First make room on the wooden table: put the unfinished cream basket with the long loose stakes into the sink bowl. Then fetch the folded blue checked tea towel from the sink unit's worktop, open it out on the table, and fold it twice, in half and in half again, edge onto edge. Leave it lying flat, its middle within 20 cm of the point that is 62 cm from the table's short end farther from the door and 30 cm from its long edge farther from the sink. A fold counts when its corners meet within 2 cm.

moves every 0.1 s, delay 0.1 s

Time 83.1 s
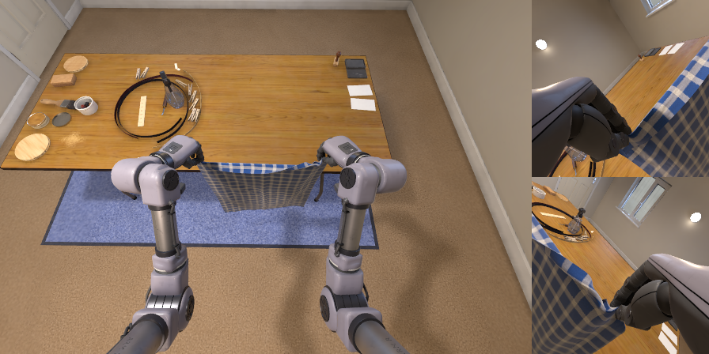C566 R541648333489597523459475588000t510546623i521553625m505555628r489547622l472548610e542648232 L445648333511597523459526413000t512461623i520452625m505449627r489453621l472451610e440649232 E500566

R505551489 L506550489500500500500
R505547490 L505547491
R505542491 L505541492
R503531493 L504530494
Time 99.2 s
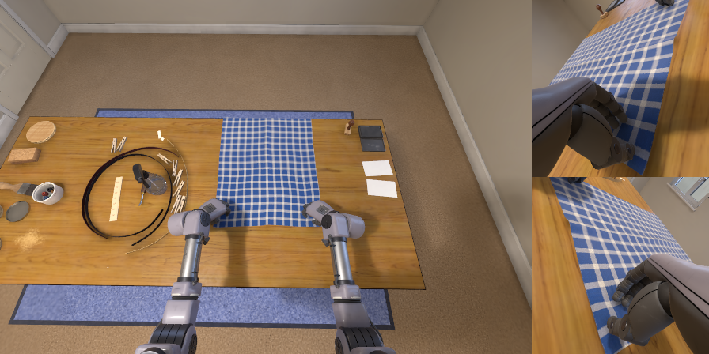C566 R543723303500600501434499576023t515530623i522567625m505568625r488563622l468564609e549652209 L450723304500600501432501427029t514474624i523430625m505429625r487430622l467429609e443652211 E500566

R499503466 L500503466t501505501i500500501
R499504466l500499500 L500503466499499500500t501505501i500499500
R499504466r500499500 L500503466
R499504465t500499500i500499499l500499500 L499503466t501504501
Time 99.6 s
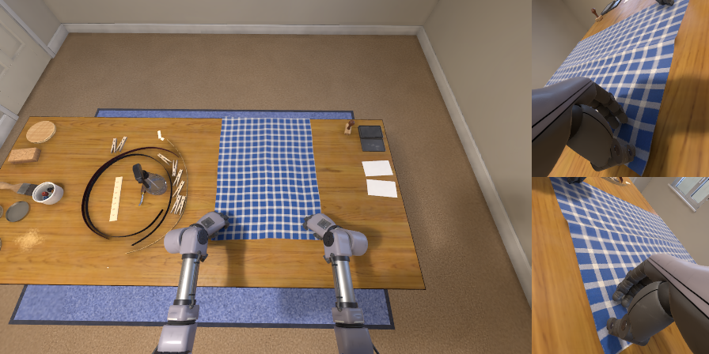C566 R543723290500600501435499576024t515528624i522568626m505567625r488562621l469563609e548652196 L450723291500600501432500426031t515476624i522430625m505429625r487430622l467429609e443652198 E500566

R499504465m500499500 L499503465
R500503470 L499503470
R500503476 L500503476
R500503484 L500503484
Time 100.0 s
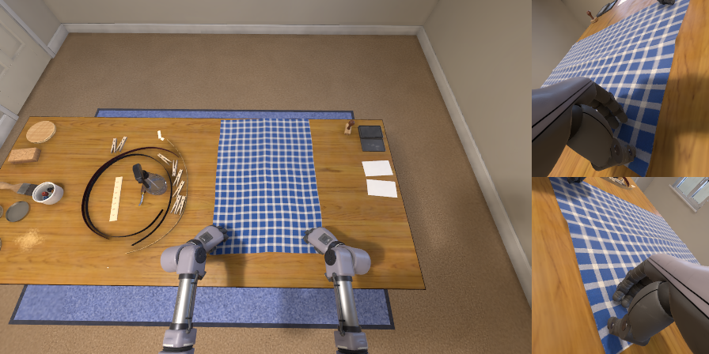C566 R542723277500600501435500576023t514529623i522567625m505567625r488562621l469563609e548650184 L450723278499600500432500426032t515477625i523430625m505429625r487430622l467429609e443650186 E500566

L500503491t502503500
hold
hold
hold
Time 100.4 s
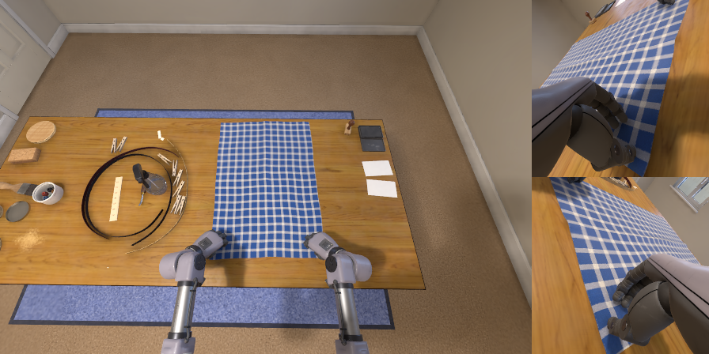C566 R542723274500600500434500576023t514529623i522567625m505566625r488562621l469563609e548649181 L450723275499600500432500426033t515477624i523430625m505429625r487430622l467429609e443649183 E500566

R501496499500501500500 L500497499499499499500t501506500i500497500m500497500r500497500l499497500
R502490504500502500500t501497501m500501501r500503500l499502500 L499490503499497499500t500501500i500500501m500501500r500499500l500499500
R503484515500505500500t500496501i500502501m500503501r499507500l499507500 L497483514500494499500t499495500i500502500r500504500l501504500
R504480527500507500500t500496500i500503500m500504500r499508500l498508500 L497480525500492500500t500486498i499506499m500504499r501507500l501506500
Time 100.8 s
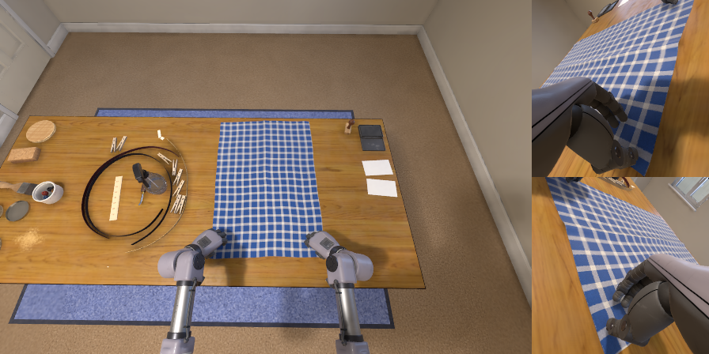C566 R543720275500600500436500577025t515527624i522567625m505567625r488563621l468564609e548649181 L449720276500600499435500424036t516480624i523428626m505429625r487428622l467428609e443649183 E500566

R504485537499509500500t500497500i500503500 L496485536500490500500t499498500i500501500m500501500r500500499l500500501
R503491545499511500500r500503500 L496492544500489500500m500499500r500497500l499497500
R502496550500512500500 L495497549500488500500
R502499551501512500500 L495500551500488500500i500499500
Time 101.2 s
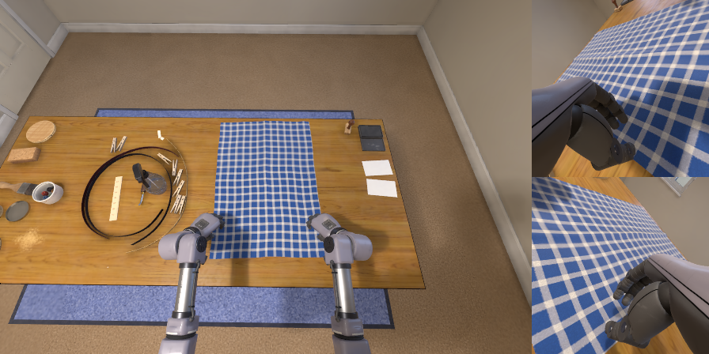C566 R544714292500600499449500586032t515524624i523570625m505570625r487570622l467571609e546651193 L448714293501600499447500415030t515476624i522431626m505430625r487430622l467429609e444651193 E500566

R502501551501511500500 L495501551500488500500t500501500
R501501552500511499500 L495500551501488500500
R502501552500511499500 L496501550501488501500
R502501553500512500500 L495501552500488501500
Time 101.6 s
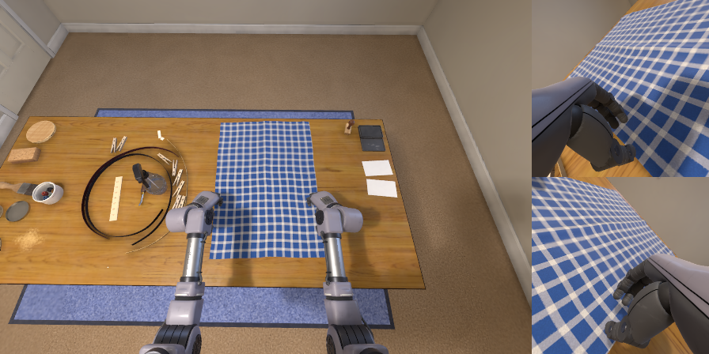C566 R545715312500600499462500593032t515523624i523570625m505571625r487571622l467571609e544652212 L446715312502600499462500408032t515477624i523430626m505430625r487429622l467428609e445652213 E500566

R502500552501512500500 L496500552500488500500
R501501552501512499500 L495501552500488500500
R501501548501511499500 L495501548501489501500
R501500543501509500500 L496500543501490501500
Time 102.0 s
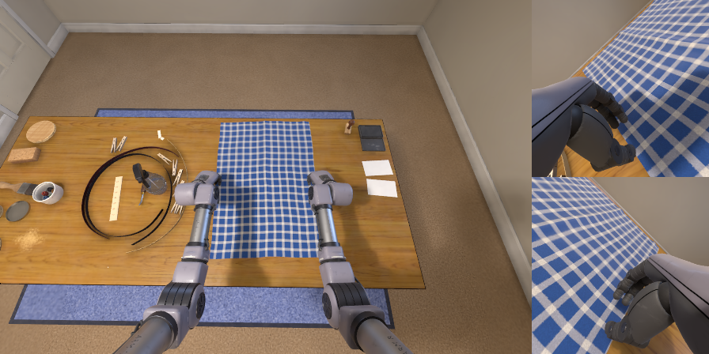C566 R546715338500600499482501598032t515523624i523570625m505571625r487571622l467571609e543647235 L443715338501600499482499402032t515477624i523430626m505429625r487429622l467428609e446647235 E500566

R501501530500507500500 L498501529500493500500
R501501519500505500500 L498501518500496500500
R500501508 L498501508
hold
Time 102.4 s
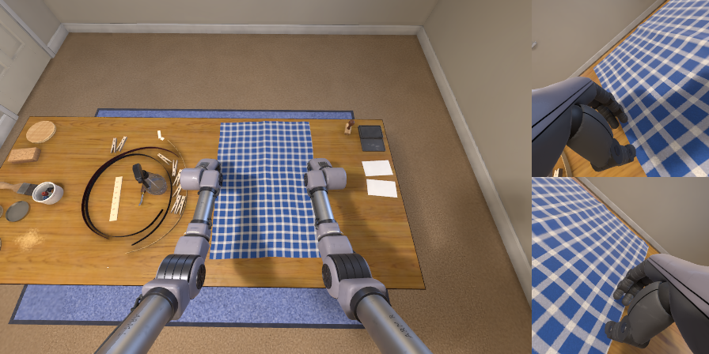C566 R547715350499600500491500600032t515523624i523570625m505571625r487571622l467571609e543639250 L442715350501600499491499400032t515477624i523430626m505429625r487429622l467428609e447640251 E500566

R501500499 L500501499
hold
hold
hold
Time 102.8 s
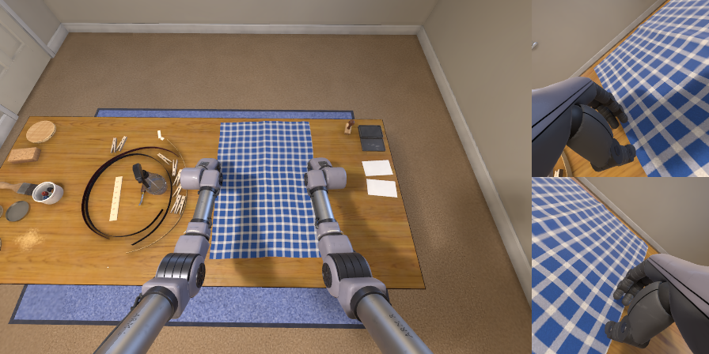C566 R547715350500600500491500600032t515523624i523570625m505571625r487571622l467571609e543639251 L442715350501600499491500400032t515477624i523430626m505429625r487429622l467428609e447640251 E500566

R501505500 L501504499
R502509500500500499500 L503508499500499501500
R502512499 L505511499
R502514499 L505513498
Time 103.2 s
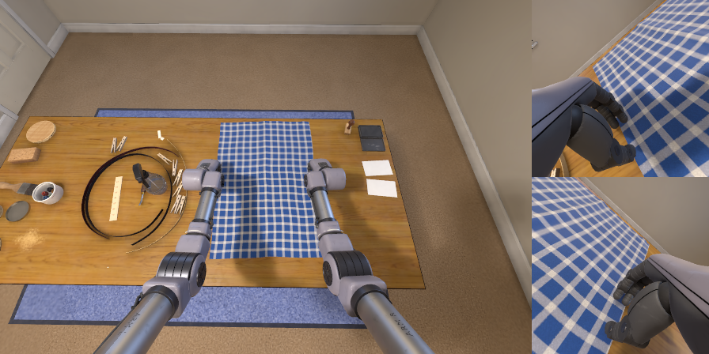C566 R547718350500600500491500600032t515523624i523570625m505571625r487571622l467571609e543638252 L443718350500600499492500400032t515477624i523430626m505429625r487429622l467428609e447639252 E500566

R503513499499500500500 L504512498
R502509499 L503509499
R501506499 L502505499
hold
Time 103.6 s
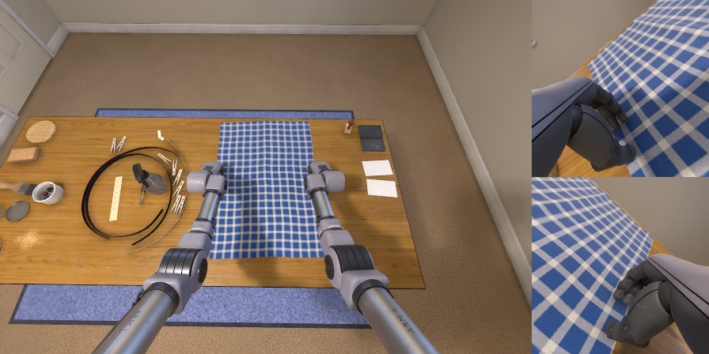C566 R548722350500600499491501600032t515523624i523570625m505571625r487571622l467571609e544636255 L445722349500600499492500400032t515477624i523430626m505429625r487429622l467428609e448638254 E500566

hold
L500501500
Ri500501501
Rm500501501
hold
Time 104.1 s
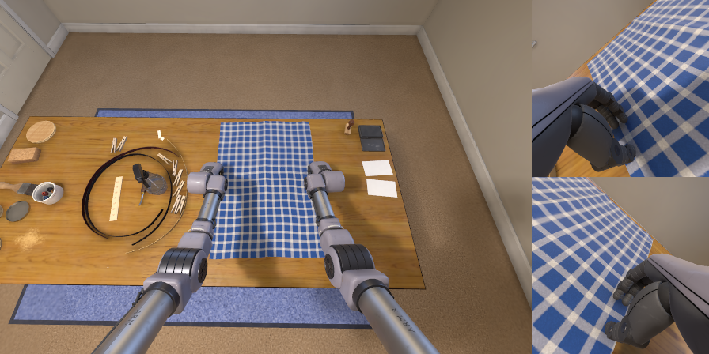C566 R548722350500600499491501600032t515523624i522569625m505570625r487571622l467571609e544636256 L445723349500600500492500400032t515477624i523430625m505430625r487429622l467428609e448638254 E500566

L500501499500499501500i500499500
R500503498 L500503499
Ri500502500
L500504499
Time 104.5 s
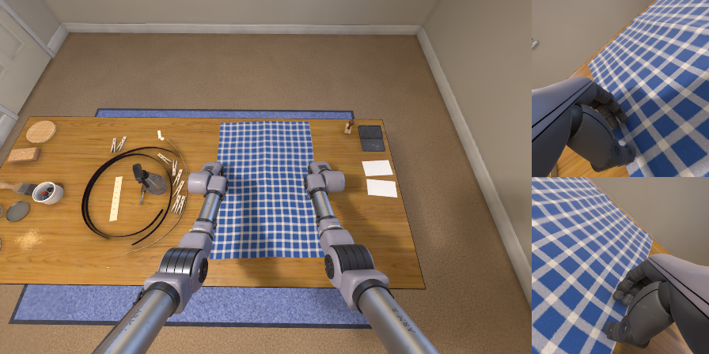C566 R548722350500600500491500600032t515523624i522569625m505570625r487571622l467571609e544636255 L445723349499600500492500400032t515477624i523430625m505430625r487429622l467428609e448638254 E500566

R500504498i500503501
Ri500501501m500500501l500499500 L500503498i500499500r500501500l500501500
Rt500504500i500497500m500497500r500496500l501496500 Lt501496500i500503500m500503500r500505500l501504500
Rt500505500i500495500m500495500r500495500l501495500 Lt501495500i500504500m500504500l501505500
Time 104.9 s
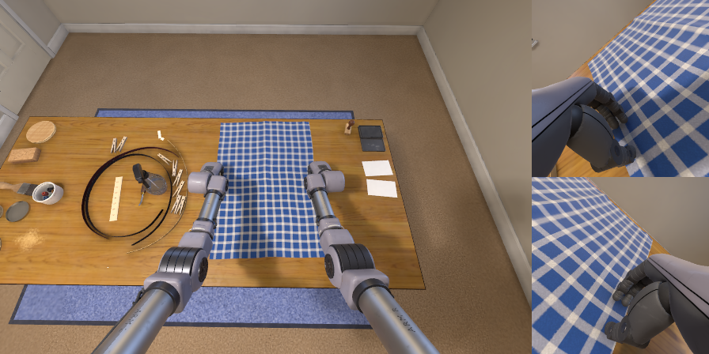C566 R548722350500600500491500600031t515523624i522568625m505569625r487571622l467571609e544636256 L445723350499600500492500400032t515478624i522431625m505430625r487430622l467429609e448637254 E500566

Rt500505500i499495500m500495500r500495500l501495500 Lr500506500l501505500
Rt500505500i500495500m500495500r500495500l501495500 Lt500495500i500504500m500504500r500506500l501505500
Rt500505500i499495500m500495500r500495500l501496500 Li500504500m500504500r501506500l501504500
Rt500505500i499494500m500495500r500495500l501496500 Lt500495500i500504500m500504500r501506500l501504500
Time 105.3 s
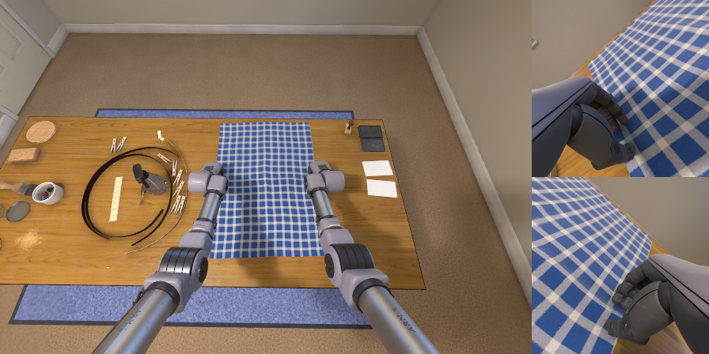C566 R548722350500600500491500600022t515527624i522564626m505564625r488565622l468564609e544636256 L445723350499600500492500400026t515475624i522435625m505434625r488437622l468435609e448637254 E500566

Rt500505500i499494500m500495500r500495500l501496500 L500504498t500495500i500505500m500504500r501506500l501504500
Rt500506500i499493500m500495500r500495500l501495500 Lt500494500i500505500m500504500r501506500l501504500
R501505496t500506500i499493499m500495500r500495500l501495500 Lt501499500i500505500m500504501r501506500l501504500
Rt500506500i499492499m500495500r500495500l501495500 L500504497i500505500m500504501r501506500l501505500
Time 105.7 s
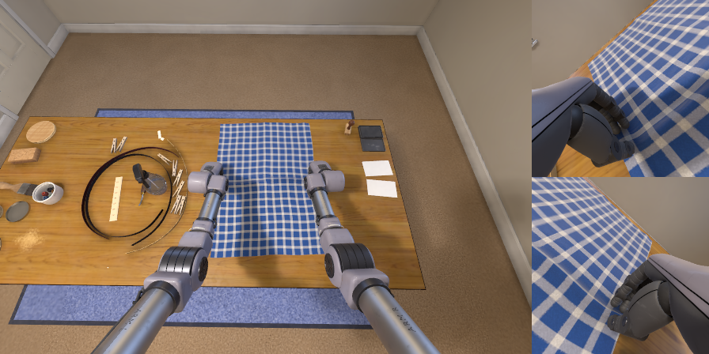C566 R548722351500600500491500600009t515533625i521557626m505557625r488557622l470558609e544636256 L445723350499600499492499400017t514472625i522441625m505440625r489445622l469441609e448637255 E500566

Rt500506500i499493499m500495500r500495500l501495500 L500503497i499505500m500505500r501506499l501505500
Rt500506500i499493499m500495500r500495500l501495500 Li499506500m500506500r500505499l501505500
Rt500502499i499493498m500495500r500495500l501495500 L500504497i499506500m500506500l501505500
Rt501507498i499494498m500499499r500495500l501496500 Li499507499m500506500l501505500
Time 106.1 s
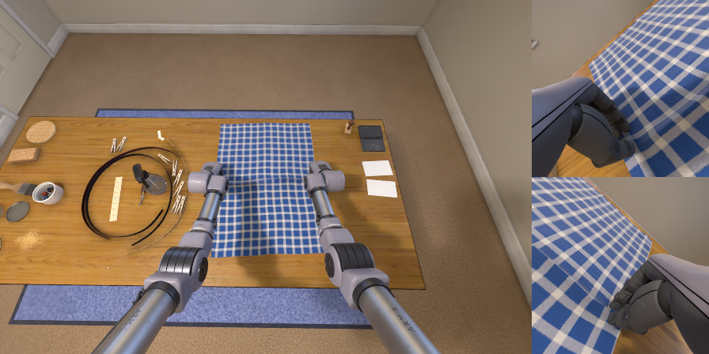C566 R548722351500600500491500600001t515536626i521553626m505551626r489551622l471552609e544636256 L445723350499600500492500400011t515473625i521446626m505446626r489453621l471447609e448637254 E500566

Rt502523492i499487495m500495497 L500505496i499506498m500506499l501504500
Rt505537483i498480491m500492495 Lt500493499m500501499
Rt506543477i498476488m500490494 Lt502478493i499509496m500504497
R500504496 Lt504465486i499515493m500507496
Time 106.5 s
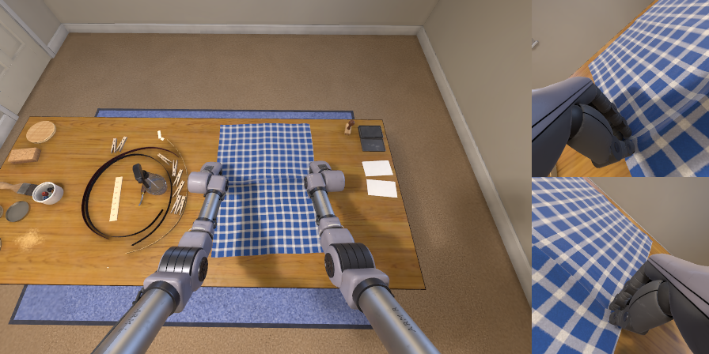C566 R548722350500600499491501600000t513538625i521551626m505549625r489547622l472549609e544636256 L445723350499600500492500400003t515470624i520453624m505451625r489453621l472451609e448637255 E500566

L500503498t505464482i499517491m500509495
Lt505469485i499518491
Lt506470485m500507496
L500503498t506470484i498519489m500509496
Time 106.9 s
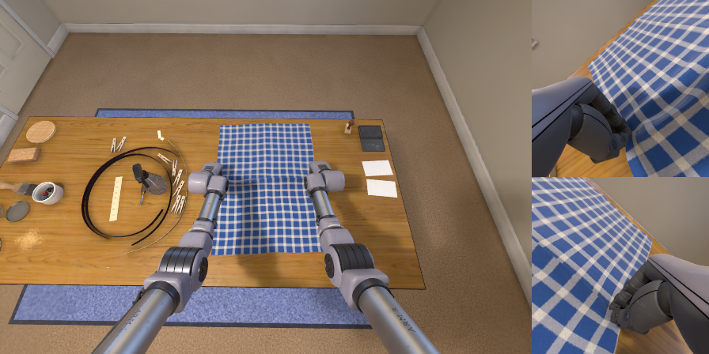C566 R548722350500600499491501600000t513539624i521550626m505550625r489547622l472549609e544636256 L445723349499600500492500400000t513459622i520454624m505453623r489453621l472452609e448637255 E500566

Lm500510496
Lt507470484
hold
R500503497 L500502498499501500500
R500501498500498500500 L500500499500502500500
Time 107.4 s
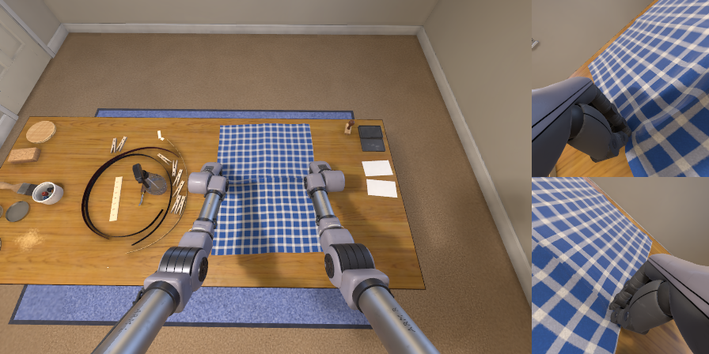C566 R548722350500600499491501600000t513539624i521550626m505550625r489547622l472549609e544636256 L445723350499600500492500400000t513458622i520454624m505454624r489453621l472452609e448637255 E500566

R500499499501497500500 L500498500500502499500
hold
R500500500500500500500 Lm500510494
hold
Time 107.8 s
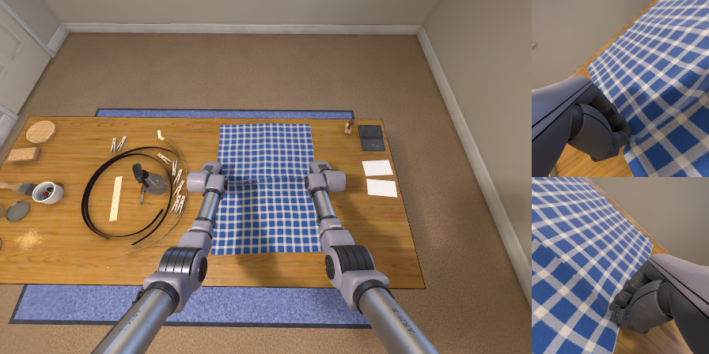C566 R548722350500600500488500599000t513540624i521550626m505551625r489547622l472549609e545636255 L445722350500600500490500400000t513458621i520453624m505453625r489453621l472452609e448637255 E500566

hold
L500495500i498520489
L500491500t505480490i499511494m500503497r500495501l499495501
L501491500t503501500i501492501m500489501r499483502l497484502
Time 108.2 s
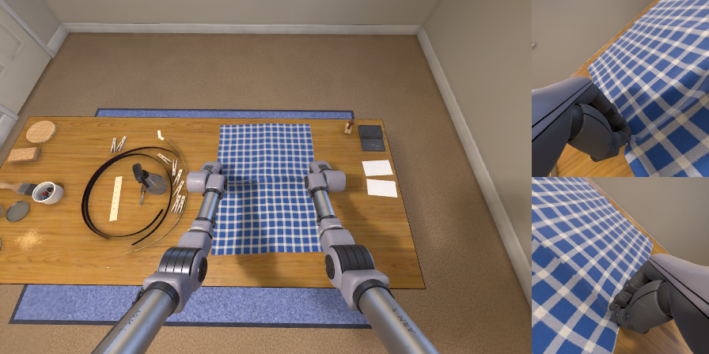C566 R548722350501600500489500599000t513540624i521550626m505551625r489547622l472549609e545636255 L445721350500600500490500400000t513458621i520453624m505453625r489453621l472452609e448638254 E500566

L502492500t502518503i502478501m500476503r498478502l496479500
L503493500t501521503i502480501m500482501r498479500l497485499
L503494499i502484500m500487499r499490499l499494499
L502494500m500494499r500496499l499495499
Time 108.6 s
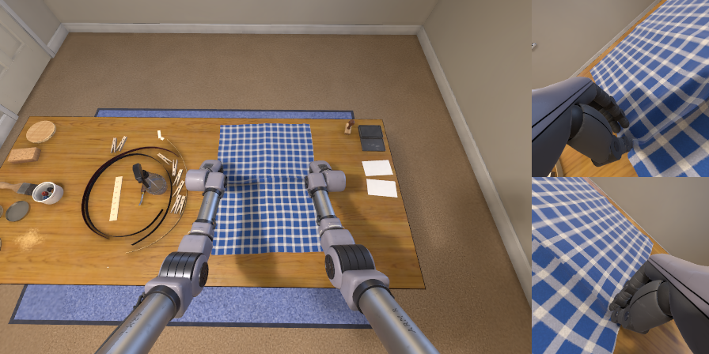C566 R548722350501600500489500599000t513540624i521550626m505551625r489547622l472549609e545636255 L446718350500600500490500400021t515471624i522435626m505434627r487431623l468432610e449639252 E500566

L502495500
L502496500m500498500
L501496500
hold
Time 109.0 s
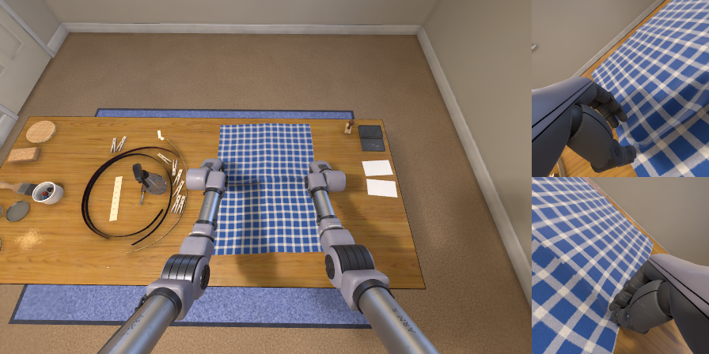C566 R548722350501600500489500599000t513540624i521550626m505551625r489547622l472549609e545636255 L447715350500600500490500400035t515478624i523428625m505428626r487427622l467427609e450640250 E500566

hold
hold
L499504500t500503500i500497500m500498500r500497500l499497500
L499509499
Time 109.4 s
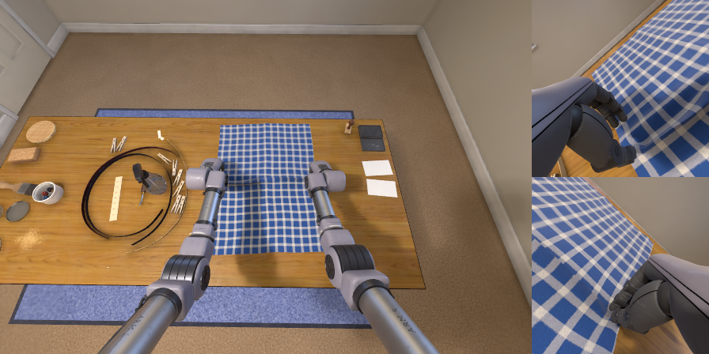C566 R548722350501600500489500599000t513540624i521550626m505551625r489547622l472549609e545636255 L447715350500600500490500400036t515479624i523428625m505428625r487427622l467427609e450640250 E500566

L498513498500499500500m500498500
L498514498
L498513499
L498510499500499500500
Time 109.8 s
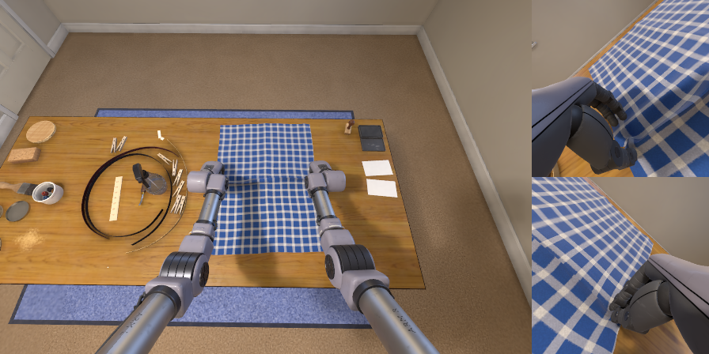C566 R548722350501600500489500599000t513540624i521550626m505551625r489547622l472549609e545636255 L446720349500600500491500400041t515481624i523425625m505425625r487425622l466424609e449639252 E500566

L499506499
hold
hold
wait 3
L500502499
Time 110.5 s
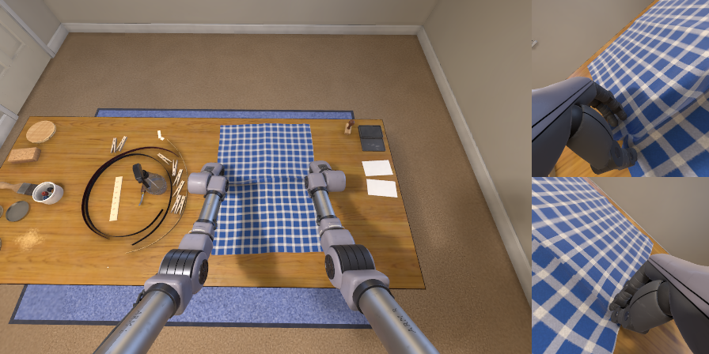C566 R548722350501600500489500599000t513540624i521550626m505551625r489547622l472549609e545636255 L445723349500600500492500400041t515481624i523425625m505425625r487425622l466424609e449638253 E500566

L500504499
L500504499
hold
L500505498t501499500m500498500
Lm500498501
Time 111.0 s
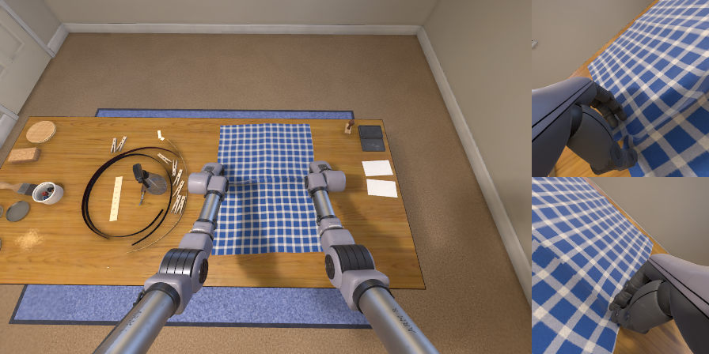C566 R548722350501600500489500599000t513540624i521550626m505551625r489547622l472549609e545636255 L445723349500600500492500400041t515482624i523426625m505426625r487425622l466424609e449638254 E500566

Lt501498500
L500504498i500500501m500500501r500503499l500502500
Lt500495500i500504500m500504500r501506499l501505500
Ll501505500
L500504497t500495500i500505500m500504500r500505500l501505500
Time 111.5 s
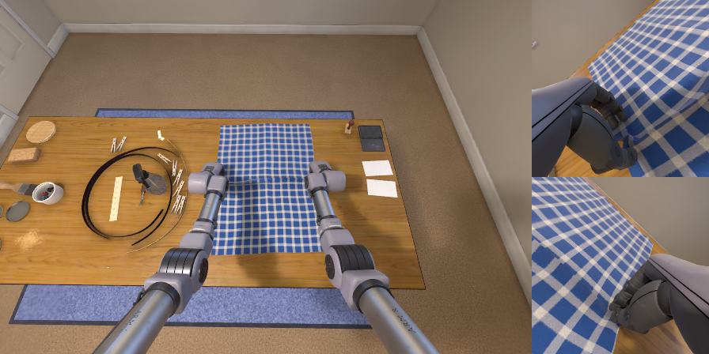C566 R548722350501600500489500599000t513540624i521550626m505551625r489547622l472549609e545636255 L445723349500600500492500400037t515481624i523428625m505428625r487429621l467428609e449638254 E500566

Lt500495500m500504500r500504500l501505500
Li500504500m500504500r500504500l501505500
L500505497t500495500i500505500m500504500r500504500l501504500
Lt501495500m500504500r500504500l501504500
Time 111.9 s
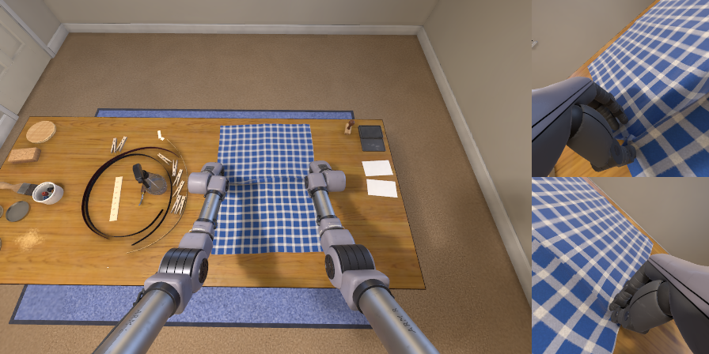C566 R548722350501600500489500599000t513540624i521550626m505551625r489547622l472549609e545636255 L445723349500600500492500400030t514478624i522432625m505433625r488434621l468434609e449638254 E500566

Lt501495500i500505500m500504500r500504500l501504500
Lt501494500i500505500m500504500r500504500l501504500
Lt500494500i500505500m500504500r500504500l501504500
Lt500494500i499506500m500504500r500504500l501504500
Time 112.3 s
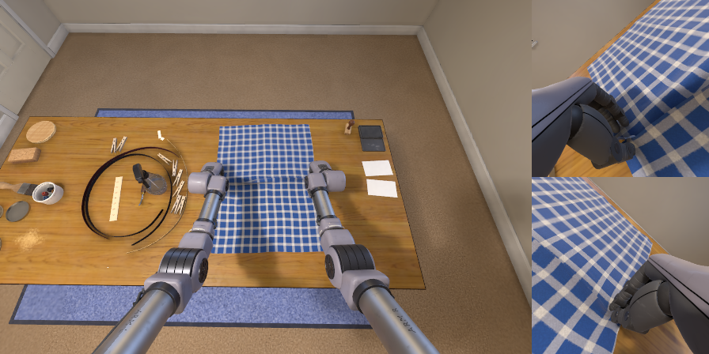C566 R548722350501600500489500599000t513540624i521550626m505551625r489547622l472549609e545636255 L445723349500600500492500400021t515473625i522437626m505437625r488439621l469439609e449638254 E500566

Lt500494500i499506500m500504501r500504500l501504500
Lt500493499i499506499m500504500r500504500l501504500
L500505496t500493499i499507499m500505500r500504500l501504500
Lt500493500i499507500m500506500r500504500l501505500
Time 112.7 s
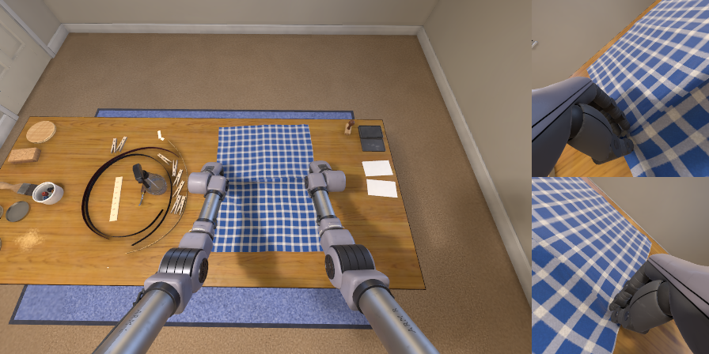C566 R548722350501600500489500599000t513540624i521550626m505551625r489547622l472549609e545636255 L445723349500600500492500400010t515468625i521443626m505442625r488444621l470444609e449638254 E500566

Lm500505500r500505500l501505500
Lt500494500i499507499m500506500r500505500l501505500
Lt500497499i499507498m500506499r500505500l501504500
Lm500506499r500504500
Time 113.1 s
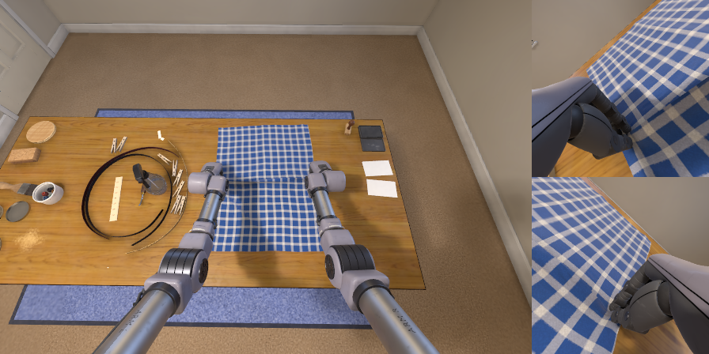C566 R548722350500600500489500599000t513540624i521550626m505551625r489547622l472549609e545636255 L445722349500600500492500400003t514465625i521447626m505447626r489449622l471449609e449638254 E500566

Lt501487496i499507497m500503498
Lt503472490i499514495m500505497
Lt506459480i498520490m500508494
Lt507458478i498522489m500509495
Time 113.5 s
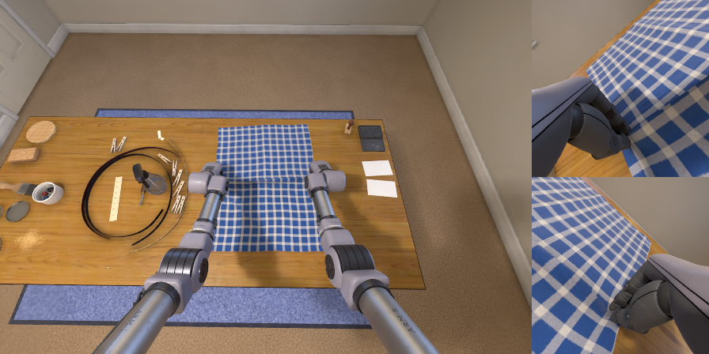C566 R548722350501600500489500599000t513540624i521550626m505551625r489547622l472549609e545636255 L446723349500600500492500400000t513464625i521450626m505451625r489453622l472452609e449638254 E500566

L499505497
Lt509463479
hold
Lt509463479i498525488m500512494
hold
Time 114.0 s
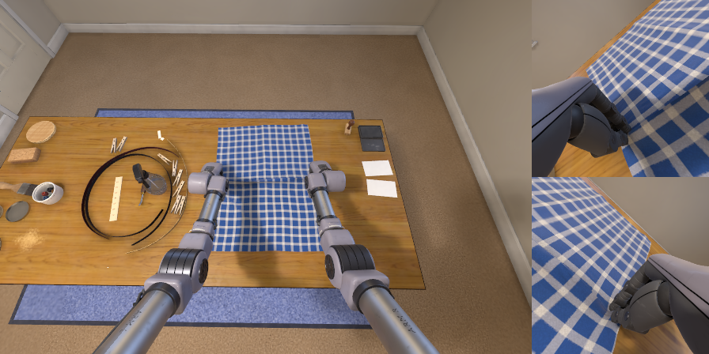C566 R548722350501600500489500599000t513540624i521550626m505551625r489547622l472549609e545636255 L446723349500600500492500400000t511459624i521448626m505449625r489453622l472452609e449638254 E500566

Lt508468481
hold
R500499499 L499504498
R500496500500499500500 L500500498500501500500t508469482
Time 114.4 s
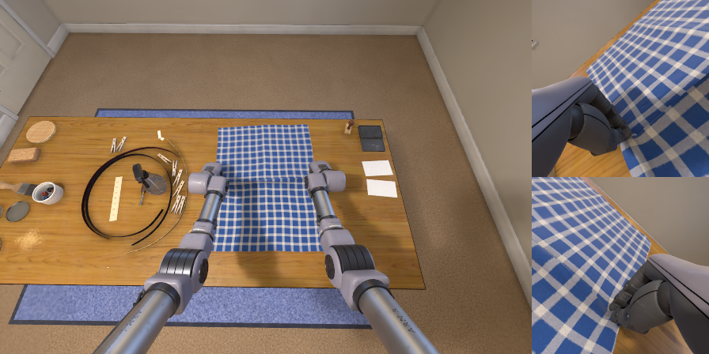C566 R548722350501600500489500599000t513540624i521550626m505551625r489547622l472549609e545636255 L446723349500600500492500400000t512454622i520454624m505449625r489453622l472452609e449638254 E500566

R499492501501498500500 L500495499500503500500
R500488502502497500500 L501490502501504500500t509469482m500513493
R499487503 L500486503502504501500
R499488502501498501500 L501487502
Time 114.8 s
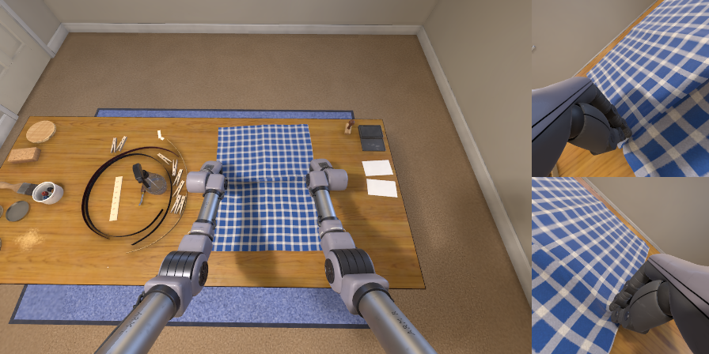C566 R548718351501600502485498599000t513540624i521550626m505551625r489547622l472549609e545638253 L446719349500600501488501401000t511452622i520454624m505447627r489453622l472452609e449639252 E500566

R499491501501498501500 L501489502501502500500
R501495501
R500499500500499500500 Lt504497500i500502499m500505498r500498500l500499500
L500500500i500500499r500496500l499496500
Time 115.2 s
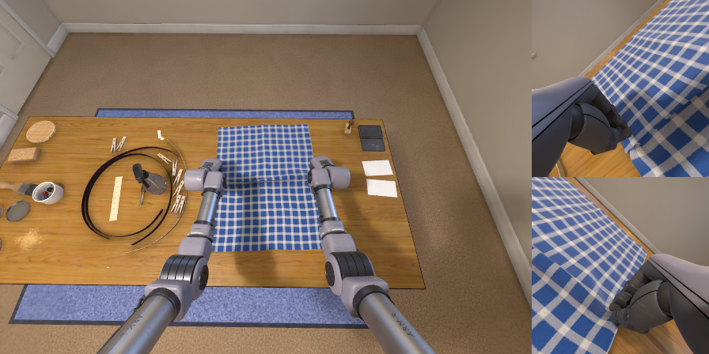C566 R548714351500600503484497599000t513540624i521550626m505551625r489547622l472549609e545639252 L446716350499600502485502401000t511452622i520454624m505447627r489453622l472452609e449640250 E500566

Lt504497500m500504498
Lt504492496i500504498m500505497
Lt503494497i500504499
Lt502500499i500501500m500503498
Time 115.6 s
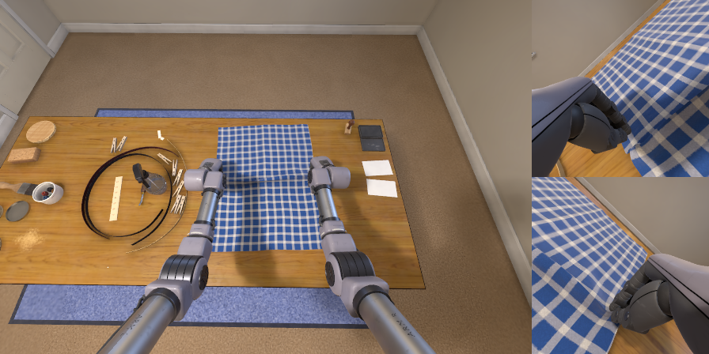C566 R548714351500600503483497598000t513540624i521550626m505551625r489547622l472549609e545639252 L446716350499600502485502401000t512454623i521450625m505447627r489449622l471448609e449640250 E500566

L500500499t502502500i500501500m500502499
L501500491500504500500t502506501i500495501m500498500r500496501l499496500
L503499481499507500500t501515501i501486501m500487501r499492500l498492500
L504499469498511500500t501521501i502481501m500483500r498482500l496483500
